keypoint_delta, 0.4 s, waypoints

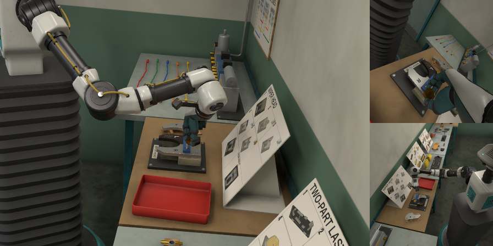R 75 645 1251, 0 100 0, -28 0 96, 20, tips 15 28 124, 25 64 126, 6 63 125, -10 43 56, -22 42 51. Base. Camera 764, 4 42 90, 100 -9 0

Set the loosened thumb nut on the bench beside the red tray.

R511540439487501514511501488t502519495i498487496m500495498r500500500l500500500 B500500500
